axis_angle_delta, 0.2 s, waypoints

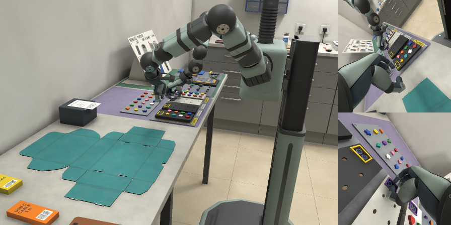R 450 -39 18, 1 1 -100, 100 1 1, 4, tips 14 27 88, 15 52 90, 5 37 62, -9 33 56. L 419 270 117, 0 0 -100, 0 100 0, 17, tips 14 -19 91, 14 -60 92, 6 -37 62, -9 -34 56. Base. Camera 48 1477 557, 25 -90 -36, -96 -28 4

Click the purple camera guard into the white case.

right position: -0.2 0.0 -1.4; rotation: -0.16 0.99 0.03 0.6; gripper: 0.5; thumb: 0.0 -0.1 0.2; index: 0.0 0.1 0.2; middle: 0.0 0.0 -0.1; ring: 0.0 0.0 0.0
left position: 0.2 0.0 -0.1; rotation: 0.19 0.98 0.00 0.1; gripper: 1.7; thumb: 0.0 0.0 0.0; index: 0.0 0.0 0.0; middle: 0.0 0.0 0.0; ring: 0.0 0.0 0.0
base: 0.0 0.0 0.0
